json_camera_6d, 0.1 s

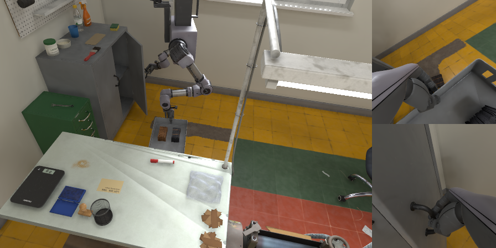R -384 -503 2452, -70 69 19, -44 -62 65, 1, tips 15 40 123, 21 53 125, 5 59 124, -11 50 122, -29 51 110. L -115 -21 1991, 3 93 37, -17 37 -91, 0, tips 15 -39 124, 21 -53 125, 5 -54 125, -11 -50 121, -28 -49 109. Base. Camera 1890, 5 -73 -68
{"right": {"position": [-0.384, -0.503, 2.452], "rotation": [-0.563, -0.369, -0.739, -0.441, -0.622, 0.647], "gripper": 0.001, "thumb": [0.015, 0.040, 0.123], "index": [0.021, 0.053, 0.125], "middle": [0.005, 0.059, 0.124], "ring": [-0.011, 0.050, 0.122], "little": [-0.029, 0.051, 0.110]}, "left": {"position": [-0.115, -0.021, 1.991], "rotation": [0.984, 0.040, -0.171, -0.174, 0.365, -0.914], "gripper": 0.000, "thumb": [0.015, -0.039, 0.124], "index": [0.021, -0.053, 0.125], "middle": [0.005, -0.054, 0.125], "ring": [-0.011, -0.050, 0.121], "little": [-0.028, -0.049, 0.109]}, "base": [0.000, 0.000, 0.000]}

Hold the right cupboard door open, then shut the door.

{"right": {"position": [-0.357, -0.518, 2.472], "rotation": [-0.521, -0.320, -0.792, -0.547, -0.587, 0.597], "gripper": 0.000, "thumb": [0.020, 0.073, 0.104], "index": [0.019, 0.032, 0.115], "middle": [0.005, 0.048, 0.120], "ring": [-0.011, 0.051, 0.122], "little": [-0.029, 0.051, 0.110]}, "left": {"position": [-0.095, -0.018, 1.990], "rotation": [0.946, 0.140, -0.291, -0.321, 0.304, -0.897], "gripper": 0.000, "thumb": [0.019, -0.070, 0.108], "index": [0.019, -0.032, 0.114], "middle": [0.005, -0.034, 0.113], "ring": [-0.011, -0.045, 0.119], "little": [-0.028, -0.049, 0.110]}, "base": [0.000, 0.000, 0.000]}
